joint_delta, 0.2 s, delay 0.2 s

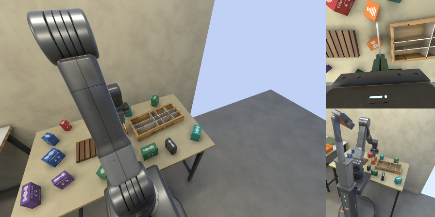R joints -3 36 102 0 42 0, 478 -41 157, 0 0 -100, 4 -100 0, 2. Torso joints 524. Base. Camera -95 -36 769, 64 -32 -70, -44 -90 0

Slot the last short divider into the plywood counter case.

R642547465497486338498 B500500500
